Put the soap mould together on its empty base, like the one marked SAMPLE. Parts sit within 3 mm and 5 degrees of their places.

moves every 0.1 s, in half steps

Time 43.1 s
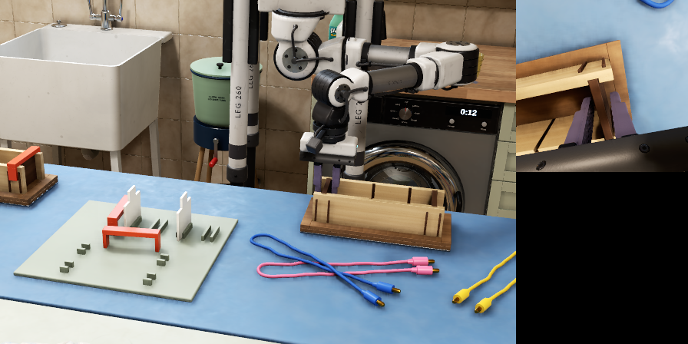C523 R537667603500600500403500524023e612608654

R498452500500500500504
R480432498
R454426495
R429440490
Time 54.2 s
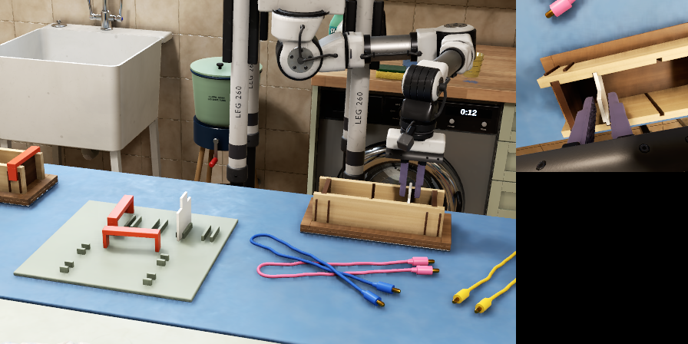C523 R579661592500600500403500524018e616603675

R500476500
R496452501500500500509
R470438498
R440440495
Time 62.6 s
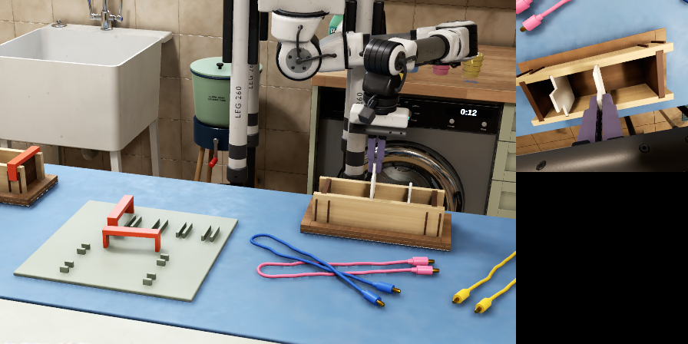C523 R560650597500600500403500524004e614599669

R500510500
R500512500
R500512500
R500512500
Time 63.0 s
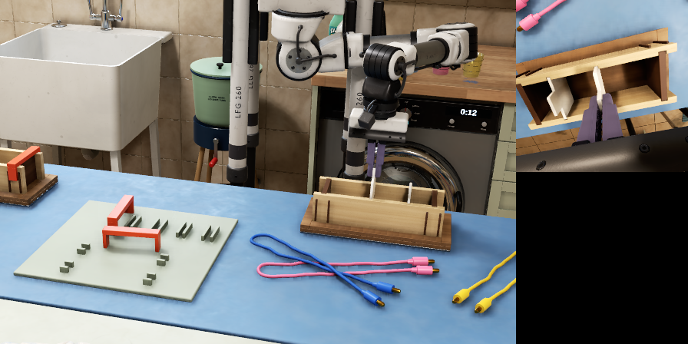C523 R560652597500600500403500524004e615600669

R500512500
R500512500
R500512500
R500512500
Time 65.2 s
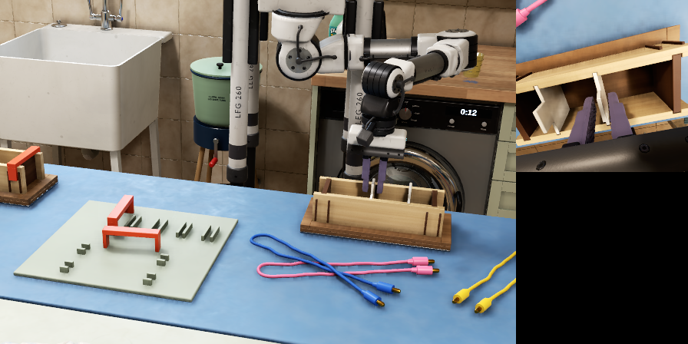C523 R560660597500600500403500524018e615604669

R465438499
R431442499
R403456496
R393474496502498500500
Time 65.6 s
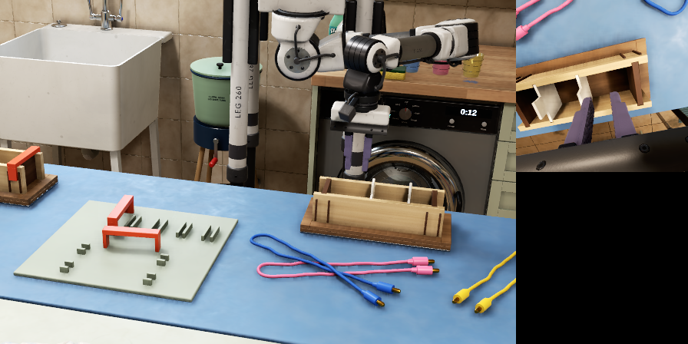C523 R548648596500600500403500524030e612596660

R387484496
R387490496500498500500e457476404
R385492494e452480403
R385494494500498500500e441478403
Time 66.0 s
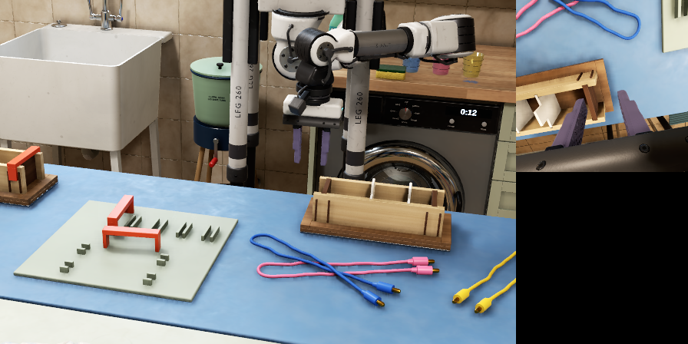C523 R524645596501600500403501523042e603590641

R387496494e433478406
R387498496500498502500
R387500496500498502500
R385500496
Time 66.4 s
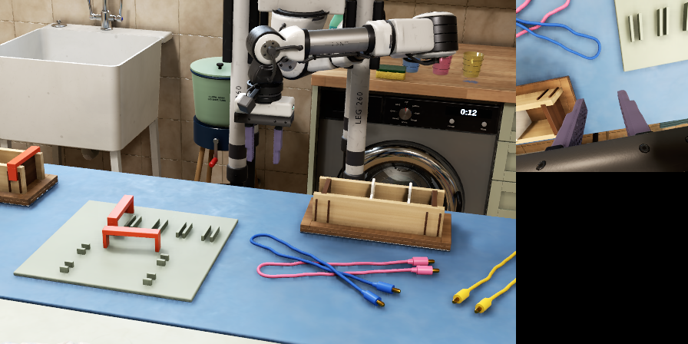C523 R500645595500600500402500521042e587586622

R385502494500498500500
R385502494
R387504494500498502500
R387506496498498502500e396502445
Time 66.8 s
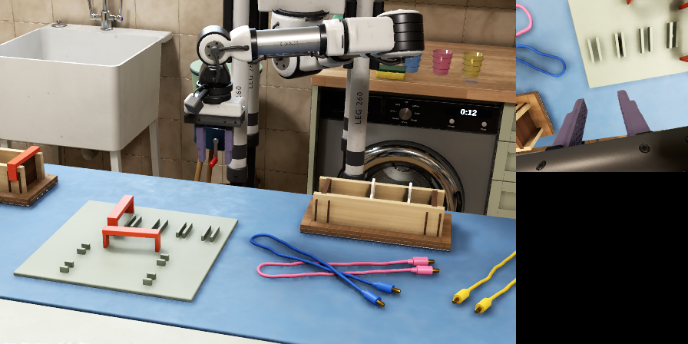C523 R476645595500600500402500520042e566583608

R387512496
R387516496500498500500
R387520494
R389528495500498502500
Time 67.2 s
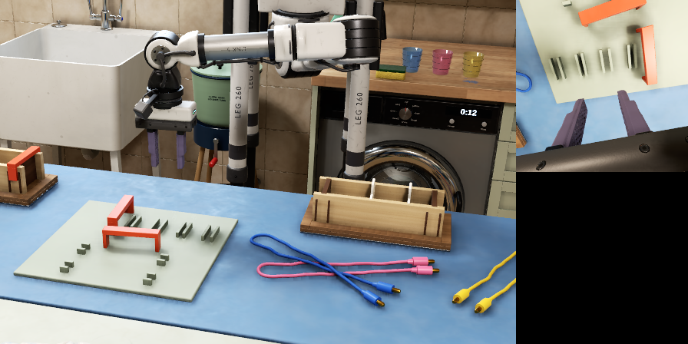C523 R453648595501600500402501518042e543584599

R395540496500498502500
R405552496
R431560497
R458562498498498502500
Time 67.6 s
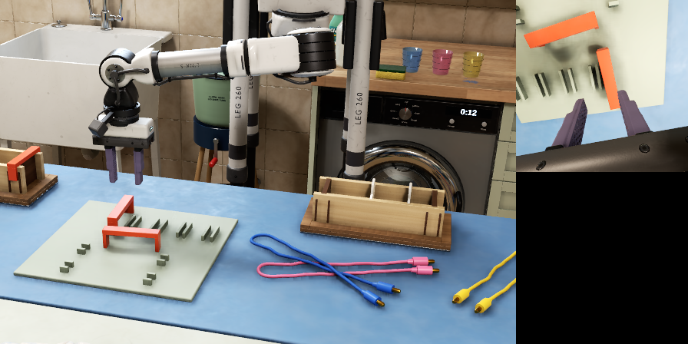C523 R433658594501600500402501518042e523590596

R482550499
R496534499
R502516498
hold
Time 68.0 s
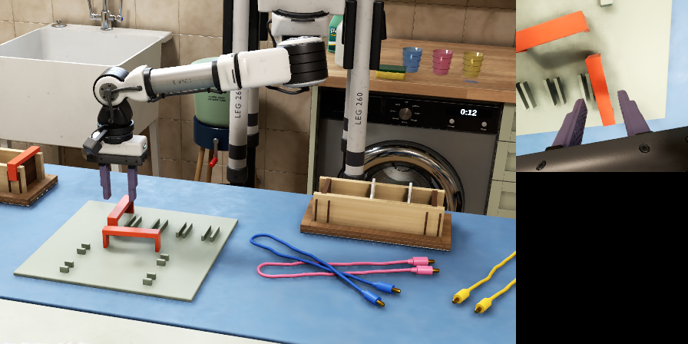C523 R431666594500600499401500517042e521593595

hold
R500500500
R500502500
R500518500
R500532500
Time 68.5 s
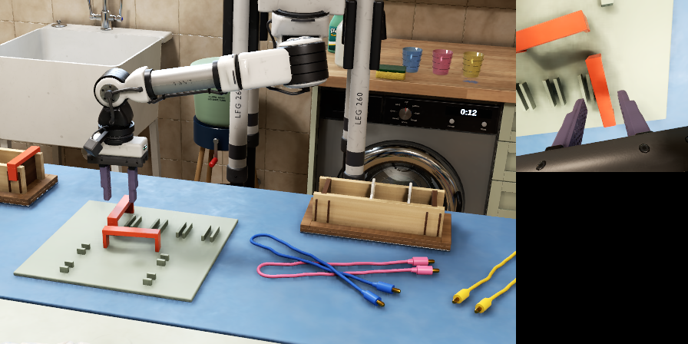C523 R431667594500600499401500517042e521594595

R498534500
R500528500500502500460
R500520500500500500460
R500512500500500500460
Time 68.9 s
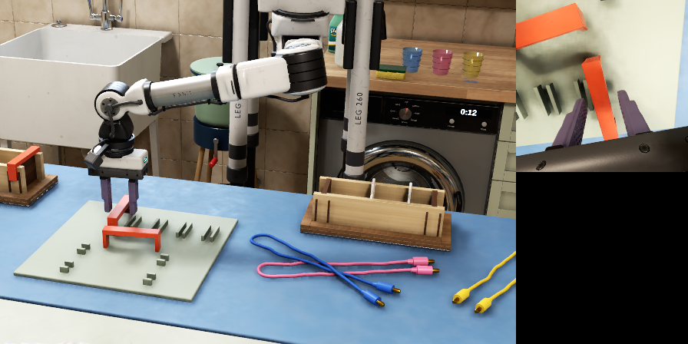C523 R431673594500600499401500517042e520597595

R498506500
hold
R500500500500500500470
hold
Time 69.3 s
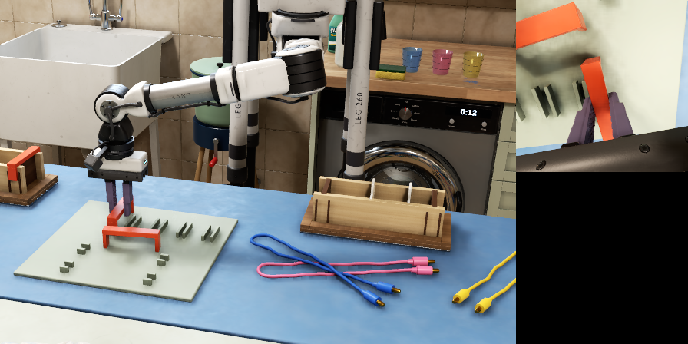C523 R431674594500600499401500517019e520598594

hold
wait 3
R502474500
R508448502
R528422503
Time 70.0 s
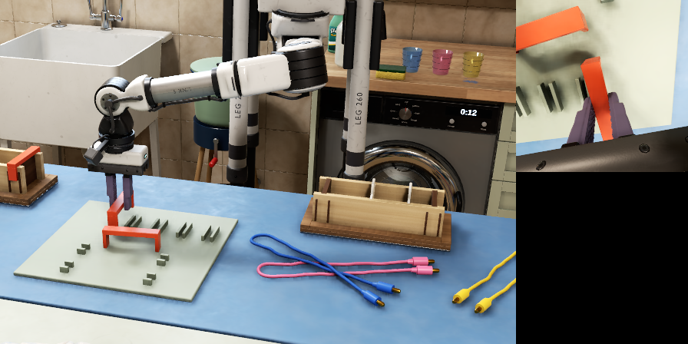C523 R431669594500600499401500517019e521595595

R550414504500502500500
R574420506e579460513
R592436508
R604454510502502498500
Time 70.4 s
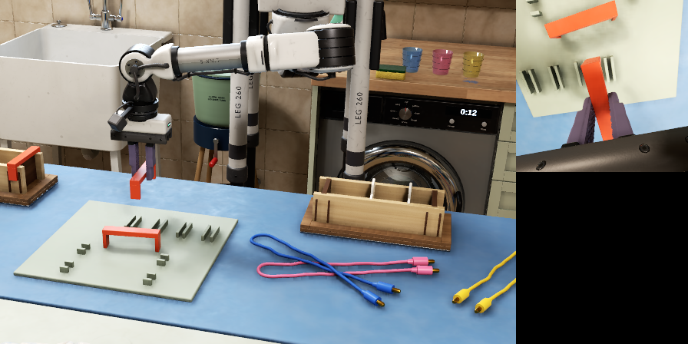C523 R445653595499600499402500518019e536586597

R608466511
R612476511500502498500
R614484512500502500500
R614490512500504500500
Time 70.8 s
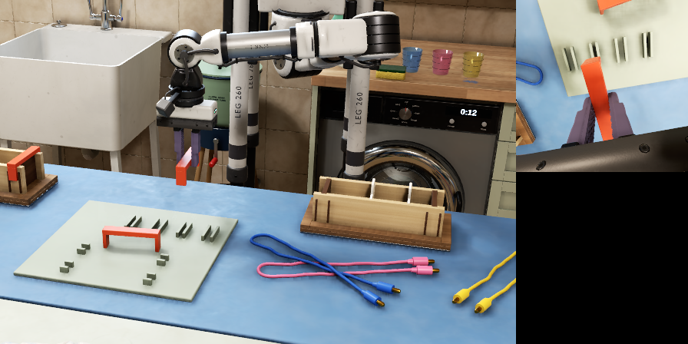C523 R468647597500600499402500520019e559582605

R614494510
R614498510e602512562
R614500512502502498500
R612502511
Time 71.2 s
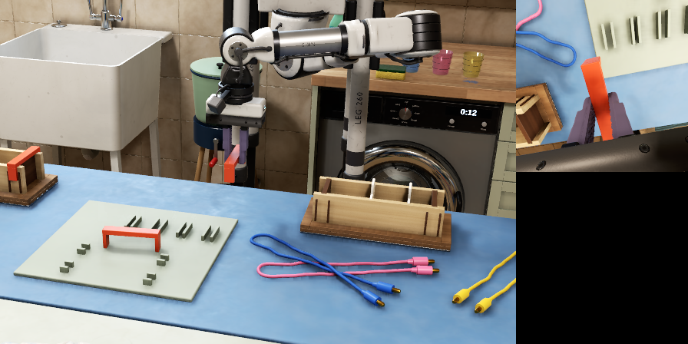C523 R492646599500600499402500521019e581584617

R612502511500502498500
R614502512
R614504512500502500500
R612506511500502500500
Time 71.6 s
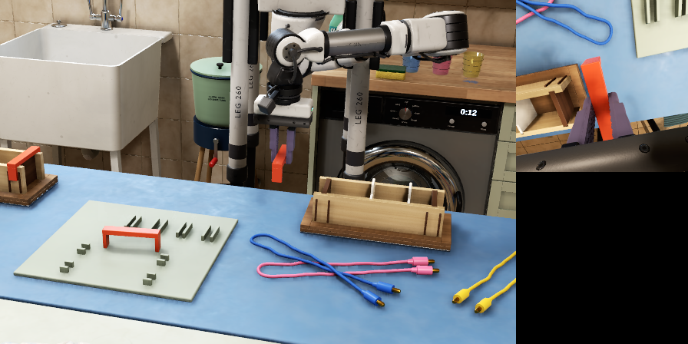C523 R516647601500600500403500523019e600588637

R608508511
R592512510500502498500
R570518507e531530563
R540524504
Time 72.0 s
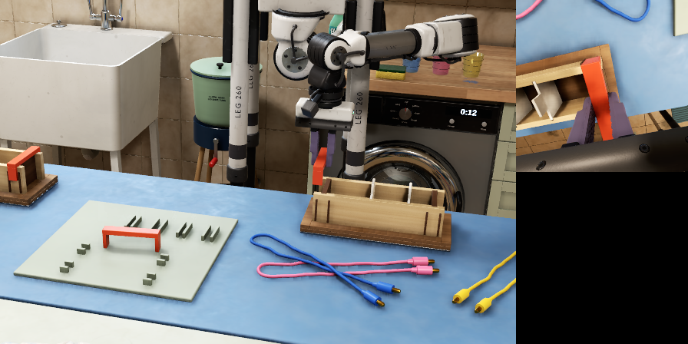C523 R535650602500600500403500524019e610594654

R514526501
R500516498
hold
hold
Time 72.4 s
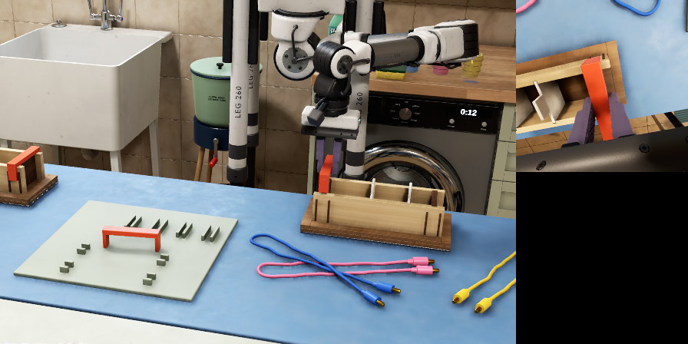C523 R537653602500600500403501524019e611596655

hold
R500500500
R500504500
R500508500
R500510500
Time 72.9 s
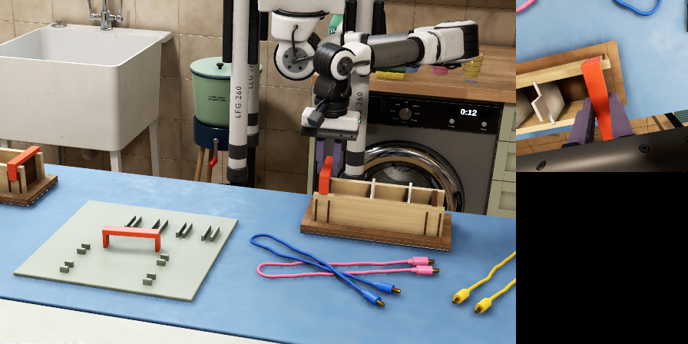C523 R537654602500600500403501524019e611596655

R500510502
R500512502
R500512500
R498512500
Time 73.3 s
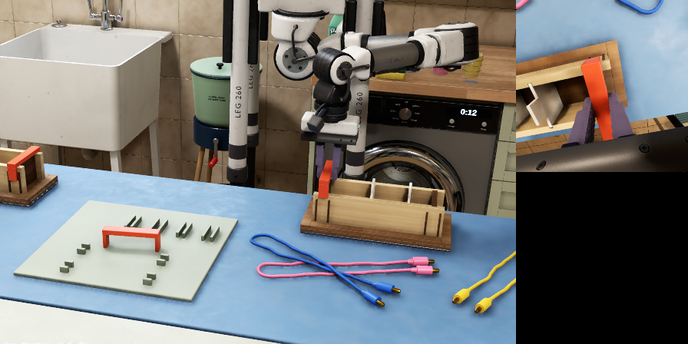C523 R537657603501600500403501524019e611597655

R498512500
R500512500
R500512500
R500512500
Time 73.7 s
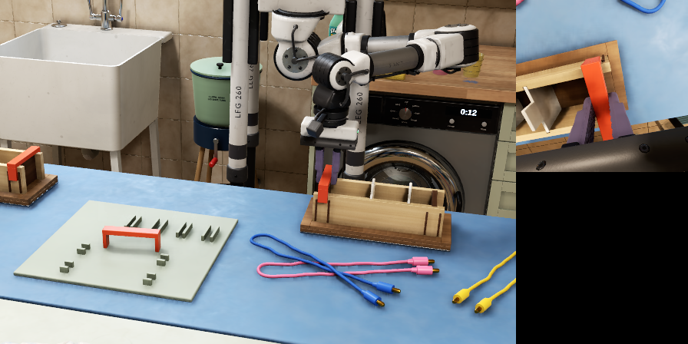C523 R537659603500600500403500524019e611599655

R500510500
R500510500
R500512500
R500512500500500500514
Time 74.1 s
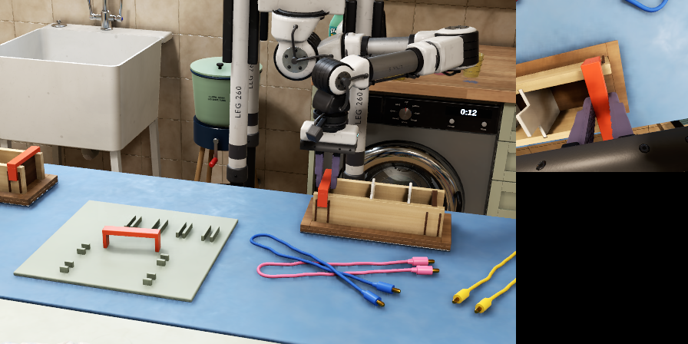C523 R537662603501600500403501524019e611600655

R500510500
R500506500
hold
hold
